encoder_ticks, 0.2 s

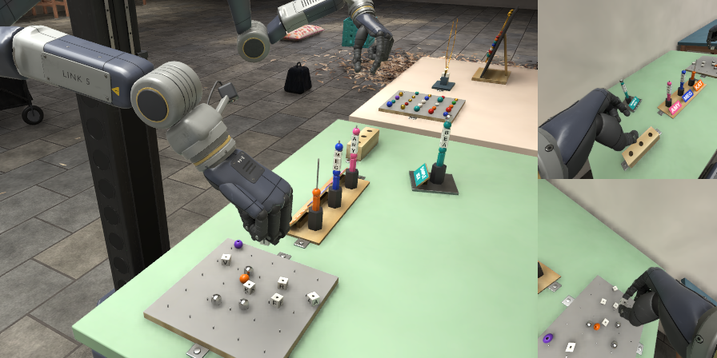R joints 70 61 -96 77 68 -41 4, 546 -332 115, -1 13 -99, 99 13 0, 4, tips 15 32 124, 16 58 126, 7 43 72, -10 40 64, -21 39 58. L joints 68 24 -35 95 62 -92 -30, 451 301 205, 1 -41 -91, -93 33 -15, 18, tips 15 -23 124, 15 -71 126, 6 -43 74, -10 -40 66, -21 -39 59. Torso joints 704. Base. Camera 824 -792 487, -45 76 -47, 86 51 0
2850,2737,959,2930,2817,1577,2089,4,15,32,124,16,58,126,7,43,72,-10,40,64,-21,39,58,2816,2321,1647,3125,2753,1004,1702,18,15,-23,124,15,-71,126,6,-43,74,-10,-40,66,-21,-39,59,704,0,0,2048

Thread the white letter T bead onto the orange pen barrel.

2823,2732,960,3019,2709,1536,2236,0,15,34,123,16,55,125,7,43,72,-10,40,64,-21,39,58,2816,2321,1648,3125,2753,1003,1702,18,15,-23,124,15,-70,125,6,-43,74,-10,-40,66,-21,-39,60,704,0,0,2048
